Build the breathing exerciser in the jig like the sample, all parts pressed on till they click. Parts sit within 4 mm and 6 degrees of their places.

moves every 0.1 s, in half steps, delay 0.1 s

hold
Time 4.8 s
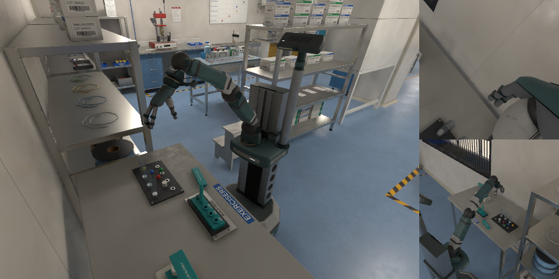C532 R454598441500600500428500431096t515488623i524605624m506606625e527594515

hold
Ri501500500
Ri502500500m501500500
Rm502500500
Rm502500500
hold
Ri501500500
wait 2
R500498500
R500490500e500490500
R500480500e500478500
R500468500e502466502
R500462500e500460500
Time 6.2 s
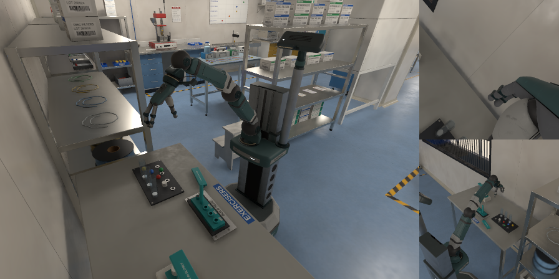C532 R454595441500600500428500431096t515488623i524605624m506606625e527591515

R500452500e496462496
R500446500e487470487
R500448500e489470489
R498454500e495464494
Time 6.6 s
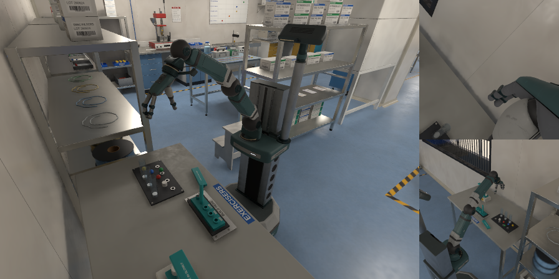C532 R454585441500600500428500431096t515488623i524605624m506606625e525584513

R500458500e500458500
R500460500e504452504
R500458500e502454504
R500456500e500458500
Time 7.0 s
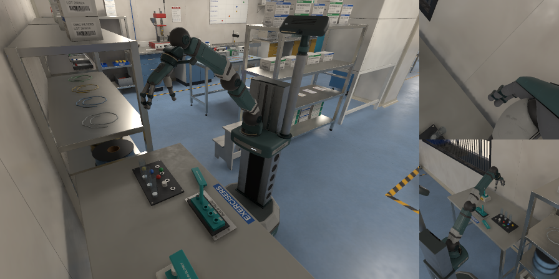C532 R454576441500600500428500431096t515488623i524605624m506606625e525574513

R500458500e500456500
R500458500e500458500
R500458500e500456502
R500458500e500456500
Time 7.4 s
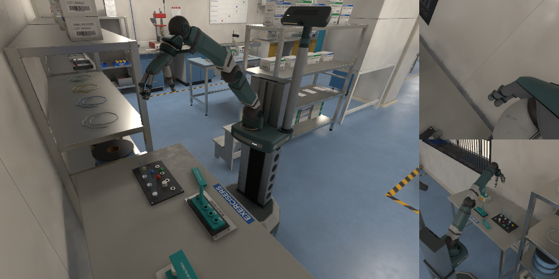C532 R454567441500600500428500431096t515488623i524605624m506606625e525565513

R500456500e498458498
R500458500e500456502
R500460500e502454502
R500458500e502456502
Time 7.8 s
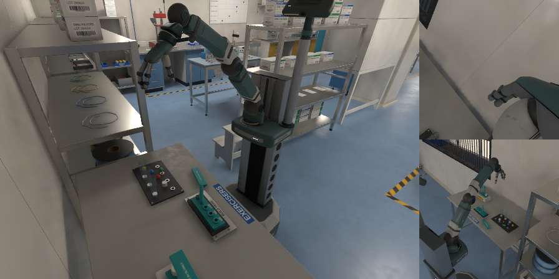C532 R454558441500600500428500431096t515488623i524605624m506606625e525556513

R500456500e498458498
R498456500e498460498
R500458500e500456502
R500456500e500456500
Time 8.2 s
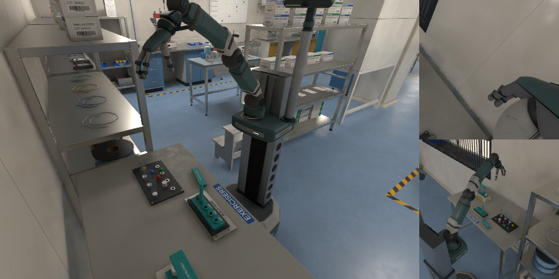C532 R454549441500600500428500431096t515488623i524605624m506606625e525547513

R500456500e500456502
R500462500e507450505
R500470500e513442513
R500478502e511458511
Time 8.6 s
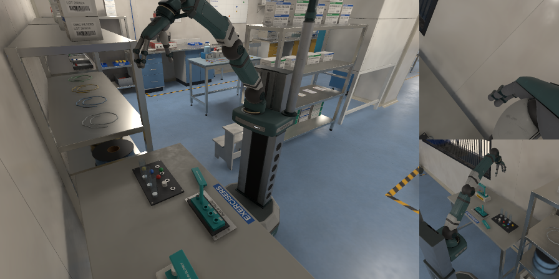C532 R454540441500600500428500431096t515488623i524605624m506606625e526537514

R500488502e504480504
hold
hold
hold
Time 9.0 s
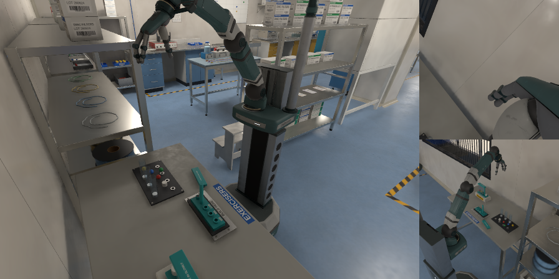C532 R454539441500600500428500431096t515488623i524605624m506606625e527534515

hold
B500500503
B500500510
B500500520
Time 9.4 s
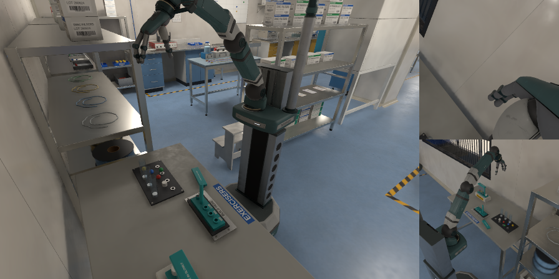C532 R454538440500600500428500431096t515488623i524605624m506606625e528534514

R502498498 B500500529
B500500538
B500500546
R502500500 B500500554
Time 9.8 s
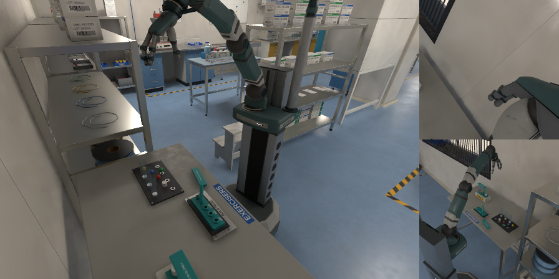C532 R466538430500600500435500424096t515488623i524605624m506606625e532535509

B500500561
R502498500 B500500568
B500500572
B500500577
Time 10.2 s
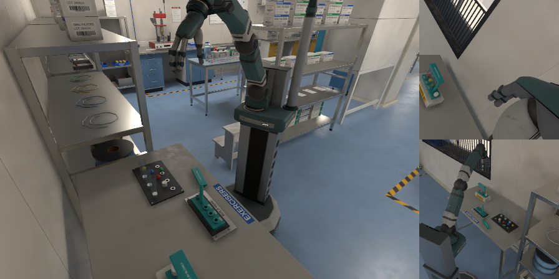C532 R492538412500600500450500414096t515488623i524605624m506606625e543534502

R502500500 B500500580
B500500583
B500500584
B500500585
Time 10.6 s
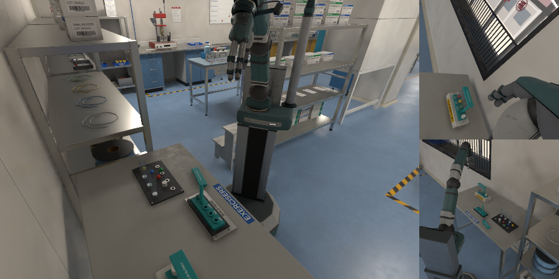C532 R530538396500600500471500404096t515488623i524605624m506606625e558534496

B500500585
B500500582
B500500579
B500500575
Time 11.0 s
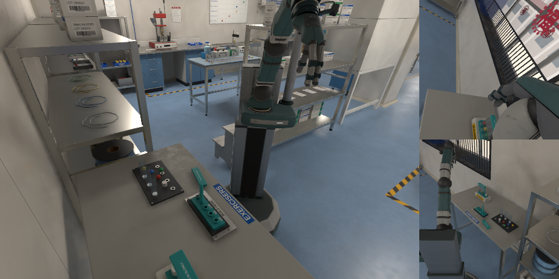C532 R571538390500600500496500400096t515488623i524605624m506606625e575534494

B500500570
B500500564
B500500557
R498498500 B500500550
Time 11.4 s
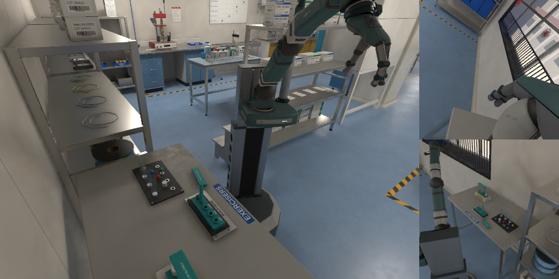C532 R606538393500600500516500401096t515488623i524605624m506606625e587534495

B500500542
R498500500 B500500534
B500500525
B500500516
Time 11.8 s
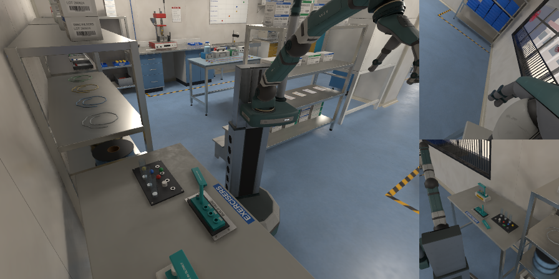C532 R625538397500600500527500404096t515488623i524605624m506606625e594534496

R498500498 B501500506
B508500492
B520500476
R499502494 B535499459
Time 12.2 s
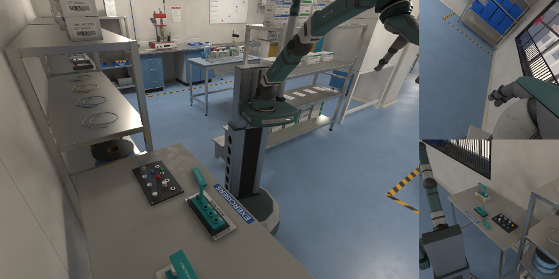C532 R626538396500600500527500404096t515488623i524605624m506606625e594534492

R499506490 B547498444
R497504492 B556497434
B560496430
B561496430
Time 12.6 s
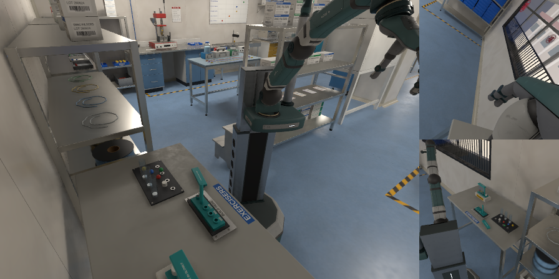C532 R602538369499600500511500401096t515488623i524605624m506606625e586534469

B558496435
B550497444
B539498457
B525499472
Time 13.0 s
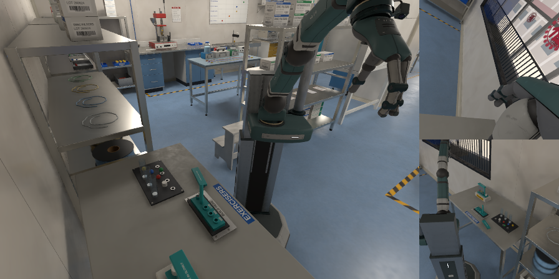C532 R571539344500600501492500400096t515488623i524605624m506606625e575535447

R503496508 B511499488
R505496506
hold
hold
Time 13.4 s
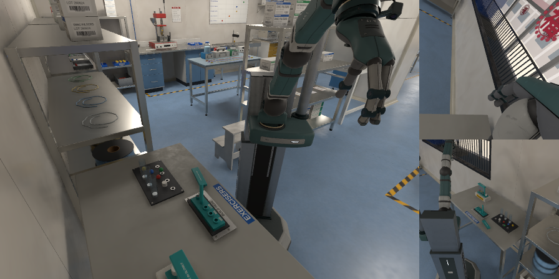C532 R565538342500600500489500401096t515488623i524605624m506606625e573534445

hold
hold
hold
R484516516498504500500t500505501i500493501m500494500
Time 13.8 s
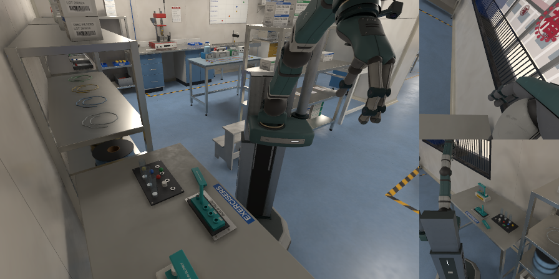C532 R565538341500600500489500401096t515488623i524605624m506606625e573534445

R465536530496510498500t500511501i500485501m500488500
R447550552492514499500t500514501i500486501m500488500
R439560563490518499500t500513500i500489500m500488500
R435570566488520499500t500512500i500489500m500488500
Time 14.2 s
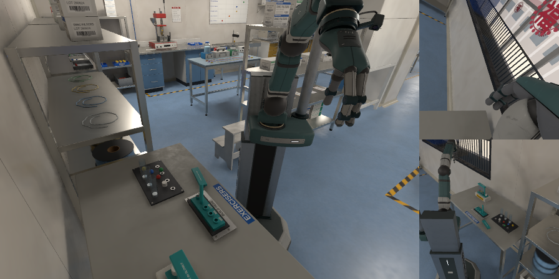C532 R557546348500600496482496402077t515500624i524591626m506594625e573523465

R433574566488520499500t500512500i500489500m500488500
R431572566488520499500t500513500i500489500m500488500
R431572566488522499500t500511500i500488500m500488500
R431572566486522500500t500510500i500493500m500488500
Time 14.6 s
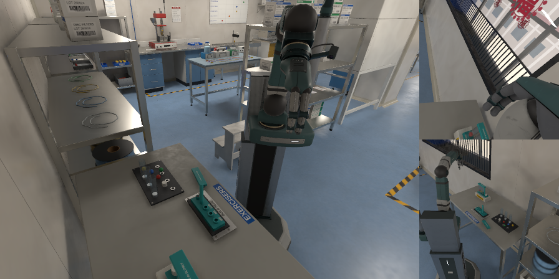C532 R544561362500599486467487406048t515515624i524577626m506579625e575518484

R431572566486522502500t500508500i500494500m500495500
R431572566488522501500t500502500m500495500
R429572566488524499500m500499500
R429572566490524499500t500507499i499495499m500494499
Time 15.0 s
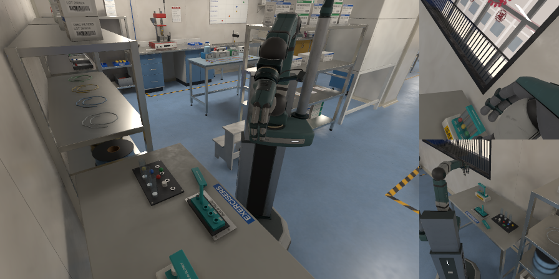C532 R530576375497597476452478415032t515523625i524570626m506570625e578517494

R431570566490524499500t500502500i500499500m500499500
R431570566492524499500t500508499i500496499m500496499
R429570566494526499500t500499500i500502500m500501500
R429570564494526499500t500498500
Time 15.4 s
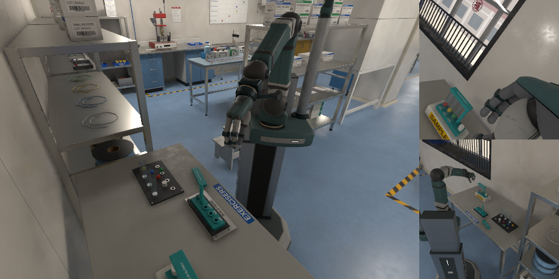C532 R516591388493595470438472427024t515528624i524566625m506567625e578517496

R429572564494526499500
R429570566496526498500
R429570566496526496500m500501500
R429570566494526497500
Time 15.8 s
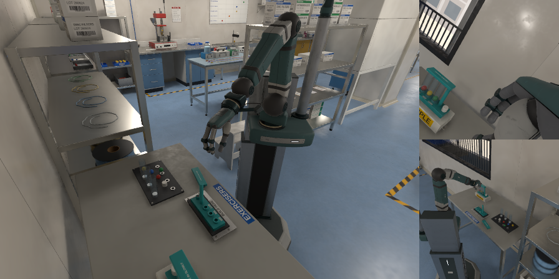C532 R502605401489594467425470441029t515525624i523569625m506568625e575517492

R429572566494526499500
R429570566496526498500
R429570568496526496500
R429570566498526496500
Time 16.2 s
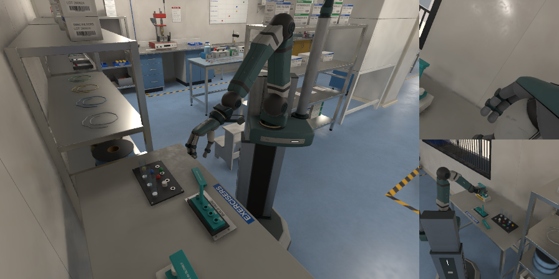C532 R488620414484593466414470458029t515525624i523569625m506569625e565518486

R429572566497526494500
R429570566499526492500
R429570566499524492500
R429570566499524492500
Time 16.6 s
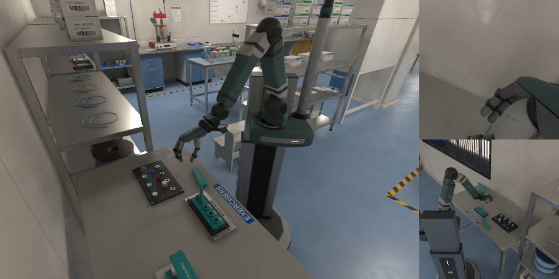C532 R474635427483593467407474475029t515525624i523569625m506569625e550523480

R429572566499524490500
R429570566501524490500
R429570566501522490500
R431572566499522492500
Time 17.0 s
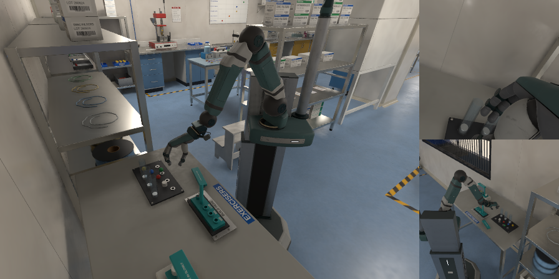C532 R459650440484594469402481492029t515525624i523569625m506569625e534532479

R431572564499520492500
R432572562499520492500
R436570559499518494500
R449562546498514496500
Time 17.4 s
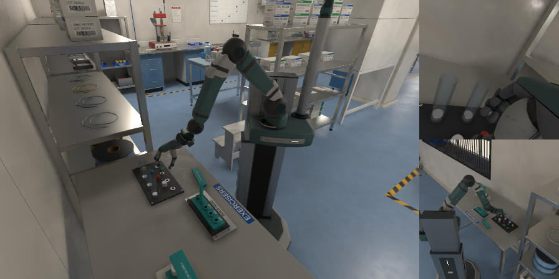C532 R446665452486594470401487506029t515525624i523569625m506569625e519543481

R465548530498510498500
R482528516
hold
hold
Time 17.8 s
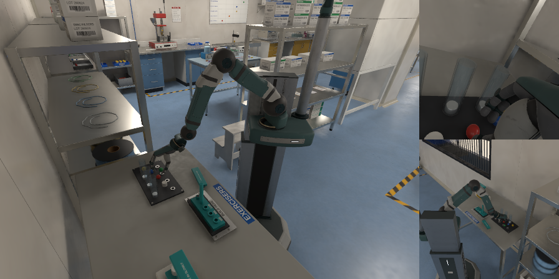C532 R439673457485594470401488512029t515525624i523569625m506569625e514549482

hold
R498516496
R495530490500498500500
R495536489
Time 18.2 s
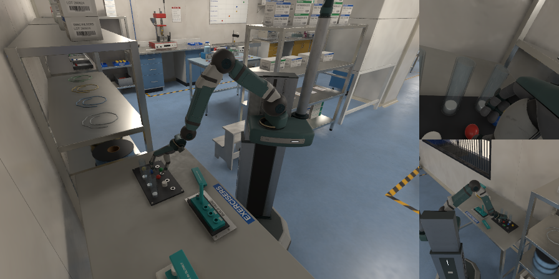C532 R439676457485594470401488512029t515525624i523569625m506569625e512552481

R497530490500498500500t500504500i500496500m500496500
R499520494
R500510496t500504500i500496500m500496500
Rt500504500i500495500m500496500
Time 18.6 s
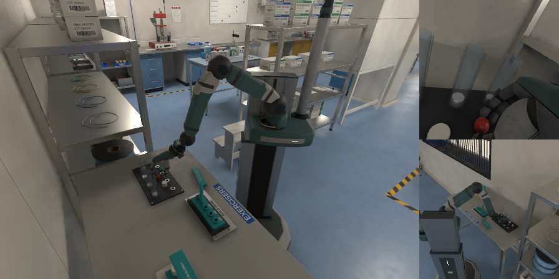C532 R438681455486594470401488511023t515528624i523566625m506566625e509555480

Rm500496500
Rt500501500i501500500m500496500
Rt500498500i500501500m500496500
R500498500t499500500i500499500m501500500
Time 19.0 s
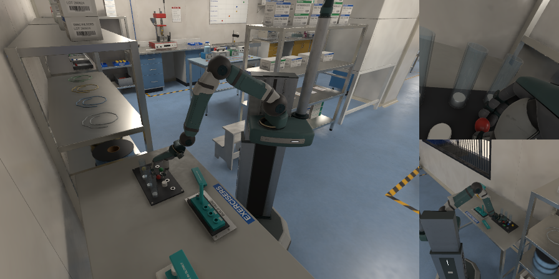C532 R438681455486594470401488511018t515529624i524564626m506562625e509555480

R504478498500498502500t500504499i499496499m500499499
R509454493500496502500t500509498i499494499m500498499
R528434479502492504500i499496499
R546424465503486506500m500497499
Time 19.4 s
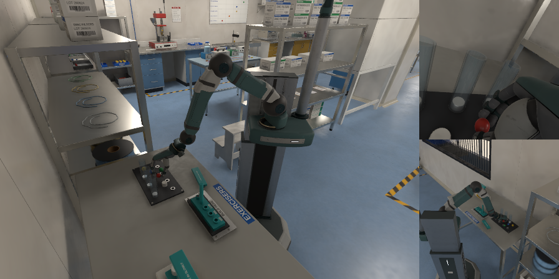C532 R439675454485594470401487509017t515530624i524562626m506561625e514549480

R563428453503482508500t501507499i500496499
R570432446503480508500t502508498i500495498
R574438442503478508500t502509497m500496498
R576444439503476510500t502510497i499494498
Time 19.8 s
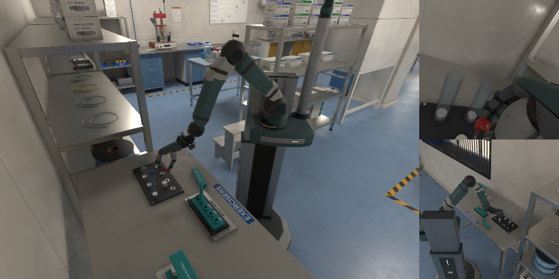C532 R453660445483594471402481496016t515530624i524562625m506561625e528536478

R579448435503474510500
R581452433503474508500
R581456431503472508500
R581462429505470508500
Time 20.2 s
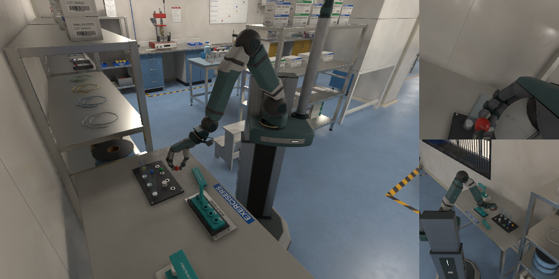C532 R469649432482594470406475478016t515531624i524562625m507561625e541528476

R582468425505470508500
R584476422503468508500
R584484418503468508500
R581494417503466508500
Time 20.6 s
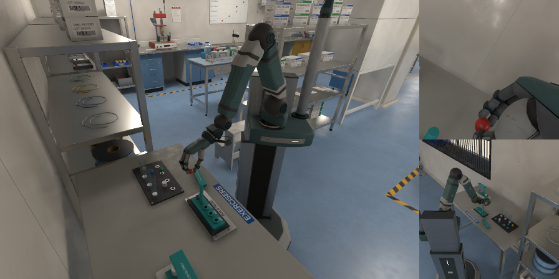C532 R486643418482594469415470457016t516531624i524562625m507561625e551524474

R577510415505466508500
R573528413505468508500
R563548415503470506500
R550568422503476506500
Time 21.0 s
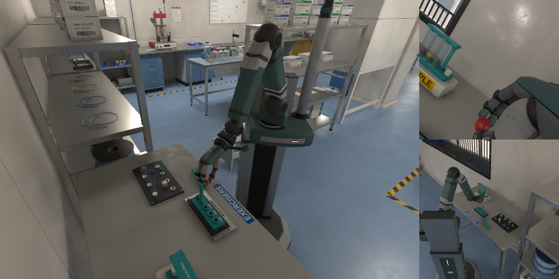C532 R501646401484594469429467437016t516531624i524562625m507561625e552528465

R535584436502480504500
R525594451502486504500
R513582470502492504500
R506564485500496502500
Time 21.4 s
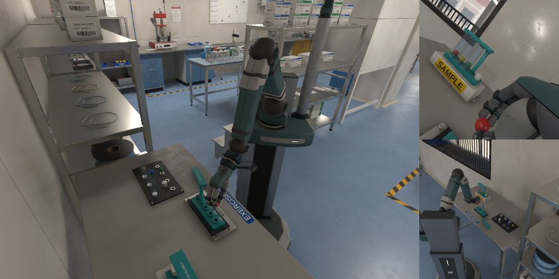C532 R507663389485594469439467428016t516531624i524562625m507561625e544540449

R504534496t501508498i499495499
R502512498t501506499i499496499m499497499
hold
Rm500498499
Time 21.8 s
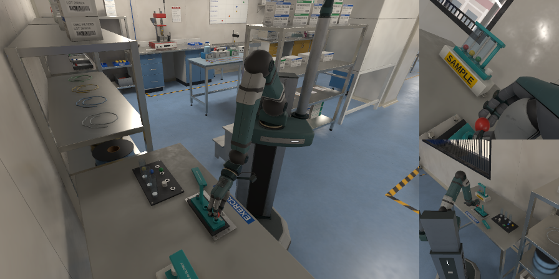C532 R507669388485594469440466428016t515530624i524562625m506561625e543544445

R500502500t501507498
R500510504
R499518506
R498522504
